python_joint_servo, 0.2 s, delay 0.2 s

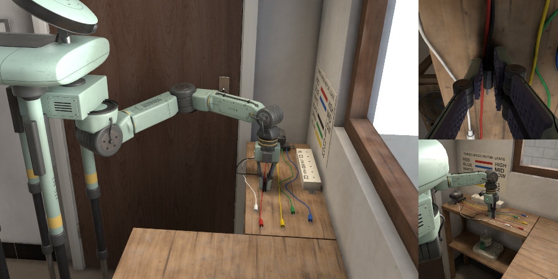R joints -60 97 89 91 -100 -90 55, 762 117 20, 0 -6 -100, 100 5 0, 12. Torso joints 589. Base. Camera 777 -1150 769, -15 89 -42, 99 17 1
arm.servo_j([-1.039, 1.697, 1.546, 1.589, -1.746, -1.562, 0.965])
arm.gripper.move(0.012)
torso.move(0.589)
base.move(0.000, 0.000, 0.000)

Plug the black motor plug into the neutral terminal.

arm.servo_j([-1.024, 1.745, 1.550, 1.571, -1.768, -1.581, 0.969])
arm.gripper.move(0.000)
